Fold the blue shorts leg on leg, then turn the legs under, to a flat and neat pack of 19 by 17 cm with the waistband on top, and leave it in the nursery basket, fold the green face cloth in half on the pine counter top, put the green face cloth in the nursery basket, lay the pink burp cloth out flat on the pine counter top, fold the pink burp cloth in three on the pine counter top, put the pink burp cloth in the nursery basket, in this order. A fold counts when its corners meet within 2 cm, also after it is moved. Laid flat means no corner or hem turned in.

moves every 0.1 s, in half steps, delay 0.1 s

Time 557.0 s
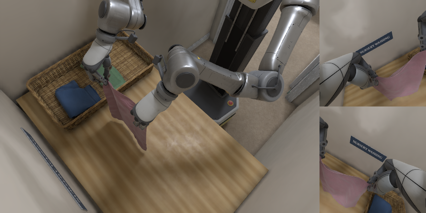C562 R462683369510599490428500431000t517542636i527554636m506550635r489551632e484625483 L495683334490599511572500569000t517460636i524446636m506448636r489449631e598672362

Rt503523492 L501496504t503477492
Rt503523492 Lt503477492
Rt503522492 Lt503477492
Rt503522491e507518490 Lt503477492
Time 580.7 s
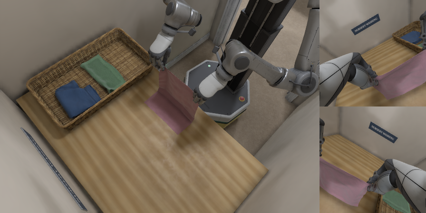C562 R515715409510599490428500431000t517542636i527554636m506551635r489551632e524693517 L550715372490599510573500569000t517460636i524446636m506448636r489449631e655702386

R503486503499500502500t503522492 L503486503t503477492
R503480503t503522492 L503480503498500501500t503477492
R504478505t503522492 L504478505t503477492
R504478505498500501500t503522492 L504476505498500501500t503477492
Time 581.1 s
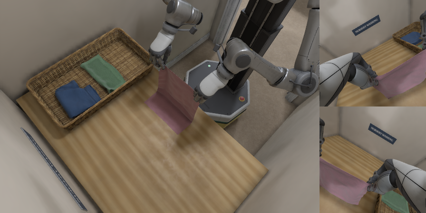C562 R515712409509599489428499431000t517542636i527554636m506551635r489551632e523692517 L551712373490599509572501569000t517460636i524446636m506448636r489449631e655701386

R504476505t503522492 L504476505t503477492
R504474505499500502500t503522492 L504474505499500502500t503477492
R504474507t503522492 L504472507t503477492
R506472507498500501500t503522491 L504472507498500501500t503477492
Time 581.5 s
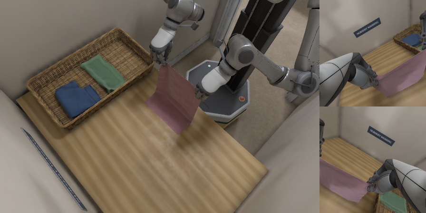C562 R516707410508599488428497431000t517542636i527554636m506551635r489551632e522691516 L551707373489599509572502569000t517460636i524446636m506448636r489449631e654700385

R506470507498500501500t503522491 L504470507498500501500t503477492
R506470507499500502500t503522492 L506470507499500502500t503477492
R507470509499500502500t503523492 L508470508499500502500t503477492
R508470508t503523492 L509472510t503477492e497488488
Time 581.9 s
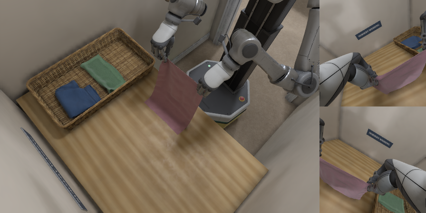C562 R517701411506599487428496431000t517542636i527554636m506550635r489551632e521690516 L552701374487599508572504569000t517460636i524446636m506448636r489449631e653699383

R507472510498500501500t503523492 L507472510498500501500t503477492
R509474510499500502500t503523492 L507472509t503477492
R507474510499500502500t503523491 L507472510499500502500t503477492
R509474510t503522491 L509472510499500502500t503477492
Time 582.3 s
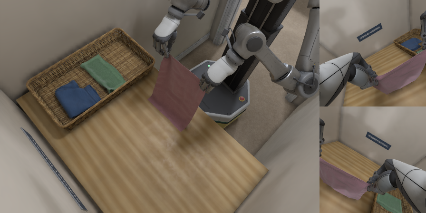C562 R518696412505599486428494431000t517542636i527554636m506551635r489551632e520688515 L554696375487599506572505569000t517460636i524446635m506448636r489449631e652697381

R509474510498500501500t503522491 L509474510t503477492
R509474510499500502500t503523492 L508476508498500501500t503477492
R507476509t503523492 L507478510t503477492
R507480509498500501500t503523492e492488500 L507478510498500501500t503477492
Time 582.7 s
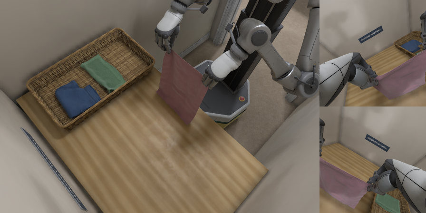C562 R520691414504599485428492431000t517542636i527554636m506550635r489551632e519687515 L555691377485599505572507569000t517460636i524446635m506448636r489449631e651696381

R507482509498500501500t503523492e492490502 L507480509498500501500t503477492
R507484509t503523491 L507482509499500502500t503477492
R507486509t503522491 L506486507t503477492
Rt503522491 Lt503477492
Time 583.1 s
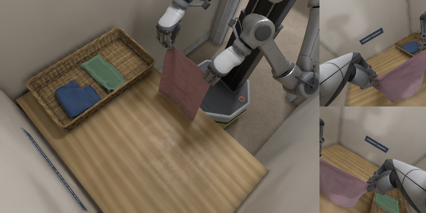C562 R521687415504599484428492431000t517542636i527554636m506551635r489551632e518686515 L556687378484599504572509569000t517460636i524446635m506448636r489449631e651695380

Rt503523492 Lt503477492
Rt503523492 Lt503477492
Rt503523492 Lt503477492
Rt503523492 L501498504t503477492
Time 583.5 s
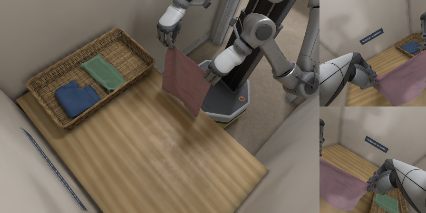C562 R521687415504599484428492431000t517542636i527554636m506550635r489551632e518685514 L557687378484599504572509569000t517460636i524446635m506448636r489449631e651695380

Rt503523492 Lt503477492
Rt503522491 Lt503477492
Rt503522491 L501498504t503477492
Rt503522492 Lt503477492
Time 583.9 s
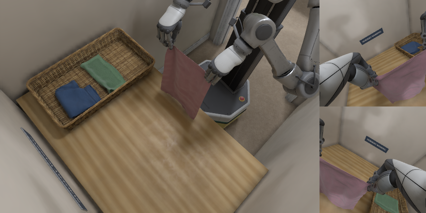C562 R521687415504599484428492431000t517542636i527554636m506551635r489551632e518685514 L557687378484599504572509569000t517460636i524446635m506448636r489449631e651695380

Rt503523492 Lt503477492
Rt503523492 L501498504498500501500t503477492
Rt503523492 Lt503477492
Rt503522491 Lt503477492
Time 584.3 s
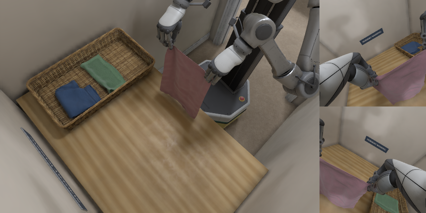C562 R521687415504599484428492431000t517542636i527554636m506551635r489551632e518685514 L557687378484599504572509569000t517460636i524446635m506448636r489449631e651695380

Rt503522491 Lt503477492
Rt503522492 Lt503477492
Rt503523492 Lt503477492
Rt503523492 Lt503477492
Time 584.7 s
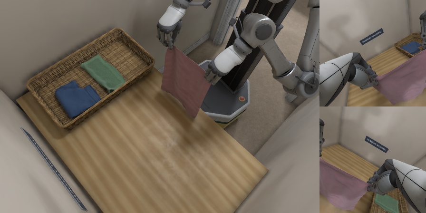C562 R521687415504599484428492431000t517542636i527554636m506550635r489551632e518685514 L557687378484599504572509569000t517460636i524446635m506448636r489449631e651695380

Rt503523492 Lt503477492
Rt503523492 Lt503477492
Rt503522491 Lt503477492
Rt503522491 Lt503477492
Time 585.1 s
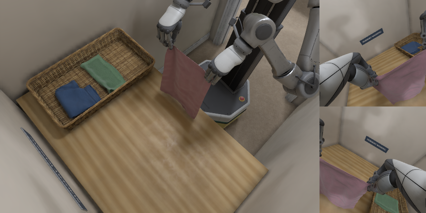C562 R521687415504599484428492431000t517542636i527554636m506551635r489551632e518685514 L557687378484599504572509569000t517460636i524446635m506448636r489449631e651695380

Rt503522492 Lt503477492
Rt503523492 Lt503477492
Rt503523492 Lt503477492
Rt503523492 Lt503477492
Rt503523492 Lt503477492
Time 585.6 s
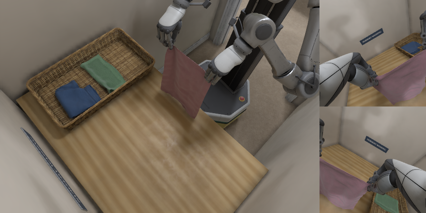C562 R521687415504599484428492431000t517542636i527554636m506551635r489551632e518685514 L557687378484599504572509569000t517460636i524446635m506448636r489449631e651695380

Rt503522491 Lt503477492
R499498502t503522491 L501498502t503477492
R496500499t503522492 L495500497t503477492
R492502494t503523492 L492500494501500498500t503477492
R490502493t503523492 L490502493t503477492
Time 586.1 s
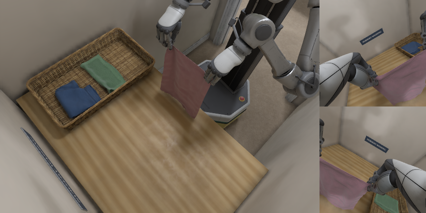C562 R521687415504599484428492431000t517542636i527554636m506550635r489551632e518685514 L556687378484599504572509569000t517460636i524446635m506448636r489449631e651695380

R489504491502500499500t503523492 L490504493t503477492
R490504493501500498500t503523491 L490504493502500499500t503477492
R490504493t503522491 L489504491t503477492
R487504491t503522492 L487504491502500499500t503477492
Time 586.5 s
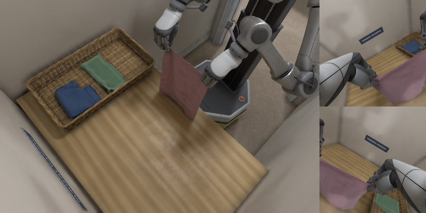C562 R518688412505599485428494431000t517542636i527554636m506551635r489551632e518684513 L554688375486599506572507569000t517460636i524446635m506448636r489449631e649694379

R487506489502500499500t503523492 L487506491t503477492
R487508489501500498500t503523492 L487508491501500498500t503477492
R487510489501500498500t503523492 L487510489t503477492
R487512491501500498500t503522491 L487512489501500498500t503477492
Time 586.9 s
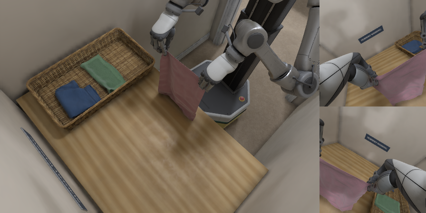C562 R515690409506599487428495431000t517542636i527554636m506551635r489551632e518684512 L551690373487599507572505569000t517460636i524446636m506448636r489449631e648694379

R487514491501500498500t503522491 L487514491501500498500t503477492
R487514491501500498500t503522492 L487514491501500498500t503477492
R487516489501500498500t503523492 L487516489501500498500t503477492
R487516489501500498500t503523492 L487516489t503477492
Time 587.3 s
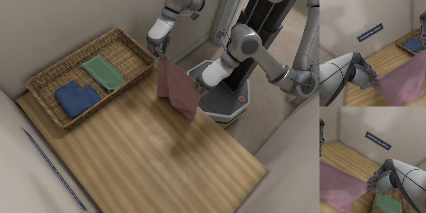C562 R512694407508599488428498431000t517542636i527554636m506550635r489551632e518683511 L548694370489599508572502569000t517460636i524446636m506448636r489449631e646693379

R487516489t503523492 L487516489502500499500t503477492
R485516490502500499500t503522492 L486516487t503477492
R485516490t503522492 L484514488t503477492
R484514488t503522492 L484514488500500500500t503477492
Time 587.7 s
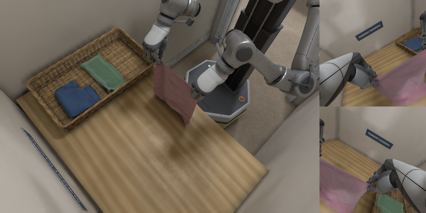C562 R509698404509599490428500431000t517542636i527554636m506551635r489551632e519683509 L545698367490599510572501569000t517460636i524446636m506448636r489449631e645693379

R484512486t503522492 L484512486t503477492
R484512486t503522492 L484512486t503477492
R484512486t503522492 L484512486t503477492
R484512486t503522492 L484512486t503477492
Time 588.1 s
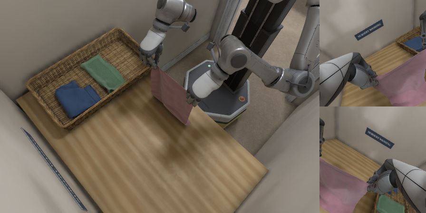C562 R505701400510599490428500431000t517542636i527554636m506551635r489551632e519682507 L541701363490599510573500569000t517460636i524446636m506448636r489449631e643693380

R482512486t503522492 L482510486t503477492
R482510486t503522492 L482510486t503477492
R482510486t503522492 L482510486t503477492
R482508486t503522492 L482508486t503477492
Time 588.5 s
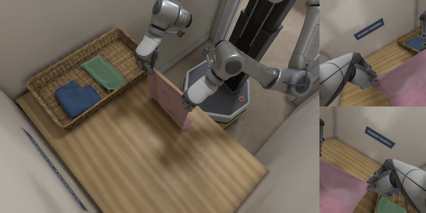C562 R501704396510599490428500431000t517542636i527554636m506551635r489551632e520681505 L537704359490599510573500569000t517460636i524446636m506448636r489449631e641692380

R482508486t503522492 L484508486t503477492
R482508486t503522492 L483508484t503477492
R484508486t503522492 L483506484t503477492
R484504486t503522492 L482504486t503477492
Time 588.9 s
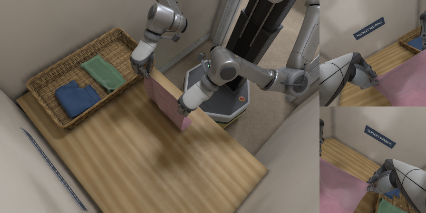C562 R497706392510599490428500431000t517542636i527554636m506551635r489551632e520679502 L533706356490599510573500569000t517460636i524446636m506448636r489449631e638691380

R482504486t503522492 L484504488t503477492
R482504486t503522492 L484504486t503477492
R484504488t503522492e498482484 L484502486t503477492
R486502487t503522492 L484502488t503477492
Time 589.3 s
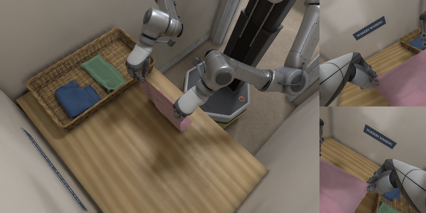C562 R494708389510599490428500431000t517542636i527554636m506551635r489551632e521677498 L529708352490599510572500569000t517460636i524446636m506448636r489449631e635690379

R485502490t503522492 L485504490t503477492
R487502489t503522492 L485504490t503477492
R485502492t503522492 L487502489t503477492
R487504491t503522492 L487502491t503477492
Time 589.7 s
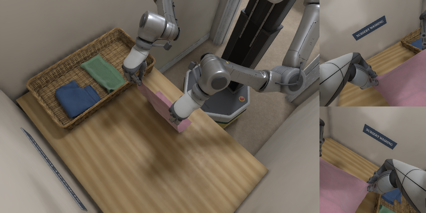C562 R490709385509599490428500431000t517542636i527554636m506551635r489551632e521674495 L526709349490599510572500569000t517460636i524446636m506448636r489449631e632689379

R489504491t503522492 L490504493t503477492
R490504493t503522492 L490504493t503477492
R490504494t503522492 L490504493t503477492
R491504496t503522492 L492502494t503477492
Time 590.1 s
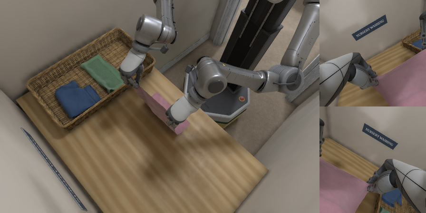C562 R488710383510599490428500431000t517542636i527554636m506551635r489551632e522673493 L523710346490599510573500569000t517460636i524446636m506448636r489449631e630687379

R493502498t503522492 L493502498t503477492
R498500499t503522492 L496500501t503477492
Rt503522492 Lt503477492
Rt503522492 Lt503477492
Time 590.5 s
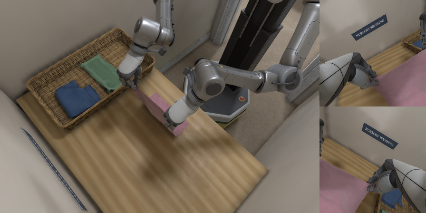C562 R486711382509599490428500431000t517542636i527554636m506551635r489551632e522672491 L522711345490599510572500569000t517460636i524446636m506448636r489449631e628687379

Rt503522492 Lt503477492
Rt503522492 Lt503477492
Rt503522492 Lt503477492
Rt503522492 Lt503477492
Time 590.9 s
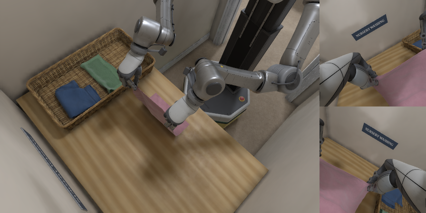C562 R486711382509599490428500431000t517542636i527554636m506551635r489551632e522672491 L522711345490599510572501569000t517460636i524446636m506448636r489449631e628687380

Rt503522492 Lt503477492
Rt503522492 Lt503477492
Rt503522492 Lt503477492
Rt503522492 Lt503477492
R504498507t503522492 L504498505t503477492
R507498510t503522492 L508498508t503477492
R510498514t503522492 L511496511t503477492
R513498515t503522492 L513496515t503477492
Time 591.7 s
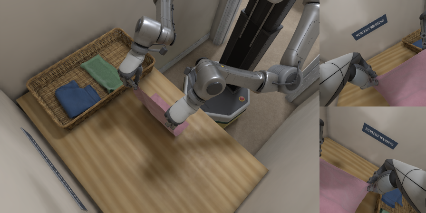C562 R487711382509599490428500431000t517542636i527554636m506551635r489551632e522672492 L523711346490599510572501569000t517460636i524446636m506448636r489449631e629687380

R514498515t503522492 L513498515t503477492
R515498517t503522492 L514500515499500498500t503477492
R515500517t503522492 L515500517t503477492e510502497
R516500519t503522492 L516498519t503477492
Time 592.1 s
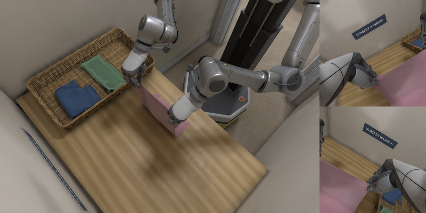C562 R490711385509599490428500431000t517542636i527554636m506551635r489551632e522675495 L525711348490599510572500569000t517460636i524446636m506448636r489449631e631689380

R517500518t503522492 L517500516t503477492
R517500518t503522492 L517500518t503477492
R518502520t503522492 L518502520t503477492
R518504520t503522492 L518504520t503477492
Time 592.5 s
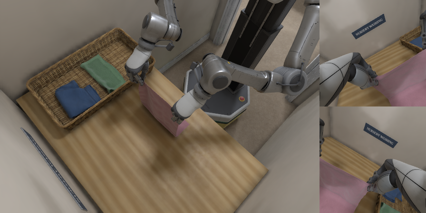C562 R493712388509599490428500431000t517542636i527554636m506551635r489551632e522678498 L529712352490599510572500569000t517460636i524446636m506448636r489449631e635691380

R518508520t503522492 L518508520t503477492
R517510518t503522492 L517510518t503477492
R517512518t503522492 L516510519t503477492
R517514518t503522492 L517512518t503477492
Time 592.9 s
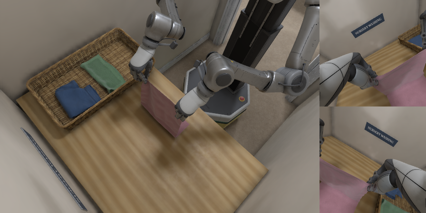C562 R497714392509599490428500431000t517542636i527554636m506551635r489551632e522682501 L532714355490599510572500569000t517460636i524446636m506448636r489449631e638693381

R516514519t503522492 L516514519t503477492
R515516517t503522492 L515516517t503477492
R515518517t503522492 L515518517t503477492
R514518515t503522492 L514518515t503477492
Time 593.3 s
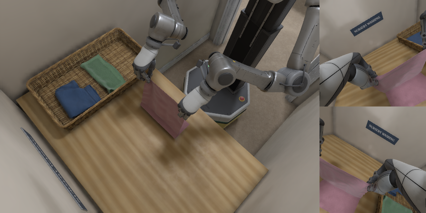C562 R500718395509599490428500431000t517542636i527554636m506551635r489551632e523685505 L536718358490599510572500569000t517460636i524446636m506448636r489449631e642696383

R515520517t503522492e501510512 L514520515t503477492
R515520517t503522492 L515518517t503477492
R514518515t503522492 L513516517t503477492
R514518515t503522492 L513518517t503477492
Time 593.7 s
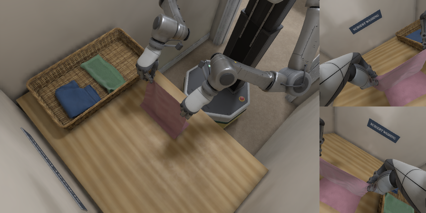C562 R503722398509599490428500431000t517542636i527554636m506551635r489551632e524689508 L538722361490599510572500569000t517460636i524446636m506448636r489449631e645699385

R513516515t503522492 L514518515t503477492
R513516515t503522492 L514518515t503477492
R514516515t503522492 L514516513t503477492
R513516515t503522492 L512514513t503477492
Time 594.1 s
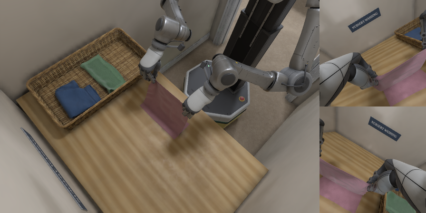C562 R506726400509599490428500431000t517542636i527554636m506551635r489551632e525692511 L541726364490599510572500569000t517460636i524446636m506448636r489449631e649702387

R512514513t503522492 L512514513t503477492
R512514513t503522492 L512514513t503477492
R511514511t503522492 L511512511t503477492
R510512512t503522492 L511512511t503477492
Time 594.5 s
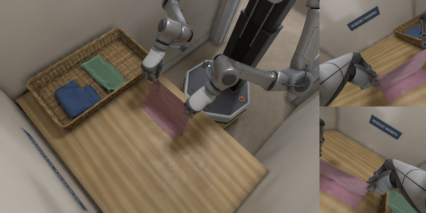C562 R508730403509599490428500431000t517542636i527554636m506551635r489551632e527695513 L544730366490599510572500569000t517460636i524446636m506448636r489449631e652704389

R510512512t503522492 L510512512t503477492
R510512512t503522492 L509510510t503477492
R509510510t503522492 L507508510t503477492
R508508508t503522492 L507508509t503477492
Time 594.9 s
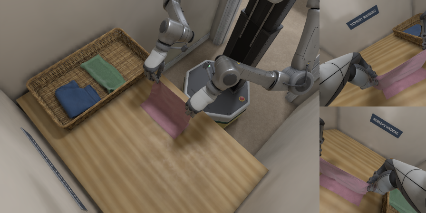C562 R510733404509599490428500431000t517542636i527554636m506551635r489551632e528697515 L545732368490599510572500569000t517460636i524446636m506448636r489449631e654706391

Rt503522492 L506506507t503477492
Rt503522492 Lt503477492
R501498504t503522492 Lt503477492
Rt503522492 Lt503477492
Rt503522492 Lt503477492
Rt503522492 Lt503477492
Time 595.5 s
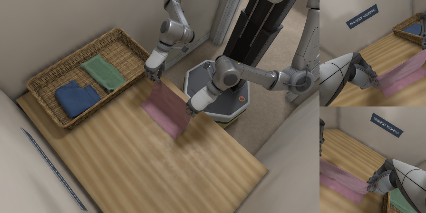C562 R511734405509599490428500431000t517542636i527554636m506551635r489551632e528698516 L546734368491599510572500569000t517460636i524446636m506448636r489449631e655706391

Rt503522492 Lt503477492
Rt503522492 L501500504t503477492
R504504505t503522492 L504504505t503477492
R507510509t503522492 L507510509t503477492
R509514510t503522492 L509514510t503477492
R511516511t503522492 L511516511t503477492
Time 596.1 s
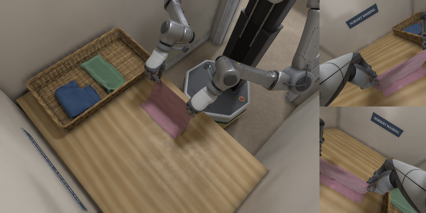C562 R511735406509599490428500431000t517542636i527554636m506551635r489551632e529698517 L547735369491599510572500569000t517460636i524446636m506448636r489449631e656707392

R512520513t503522492 L512518513t503477492
R512522513t503522492 L513520515t503477492
R512522513t503522492 L513522515t503477492e512504507
R514522513t503522492 L512524513t503477492
